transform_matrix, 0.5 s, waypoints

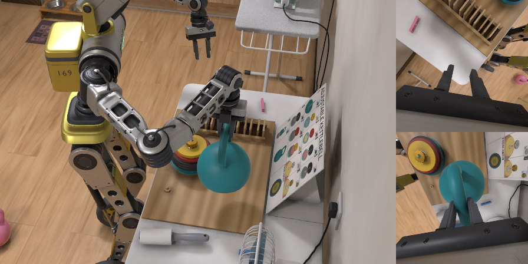R 433 -271 1061, 0 0 -100, 97 -22 0, 25. L 385 297 942, 8 -36 -93, -97 -23 0, 36. Base. Camera 307 -1465 2204, 2 72 -69, 100 -3 0
right matrix: 0.225 0.974 0.000 0.433 0.974 -0.225 0.002 -0.271 0.002 0.000 -1.000 1.061; gripper: 0.025
left matrix: 0.212 -0.974 0.085 0.385 -0.906 -0.228 -0.358 0.297 0.367 -0.001 -0.930 0.942; gripper: 0.036
base: 0.000 0.000 0.000

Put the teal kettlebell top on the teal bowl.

right matrix: 0.222 0.975 0.003 0.331 0.975 -0.222 0.003 -0.107 0.003 0.002 -1.000 1.085; gripper: 0.015
left matrix: 0.212 -0.974 0.086 0.384 -0.905 -0.228 -0.358 0.297 0.368 -0.002 -0.930 0.941
